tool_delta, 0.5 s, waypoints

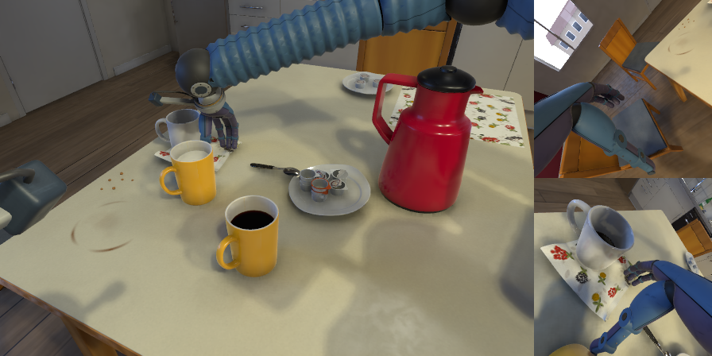R -132 456 723, -3 99 -15, 19 15 97, 116, tips 16 -29 136, 23 122 139, 6 118 140, -11 112 138. L -221 246 85, 0 100 0, 90 0 -44, 116, tips 15 27 139, 23 -111 142, 6 -111 142, -10 -112 137. Camera 480, -1 59 81, 100 2 0

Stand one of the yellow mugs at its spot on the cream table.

R499492505503500500500t499495499i500488503m499497503r500500500 L501500499500500500500
